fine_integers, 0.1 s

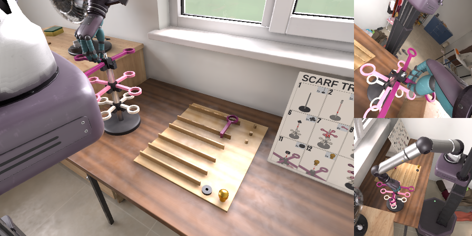R 363 382 280, 0 -2 -100, -95 -31 1, 7, tips 16 35 125, 24 56 125, 7 57 125, -10 43 56, -22 42 51. Base. Camera 51 -325 563, 55 57 -61, 70 -71 -3
36260,38166,28019,25240,-18403,234,693,1562,3465,12467,2429,5632,12546,710,5683,12521,-1040,4303,5554,-2205,4161,5075,0,0,0

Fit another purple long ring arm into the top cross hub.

36247,38215,28088,25238,-18400,226,0,1561,3408,12468,2429,5735,12598,705,5736,12525,-1063,4336,5532,-2138,4082,5135,-4,7,0
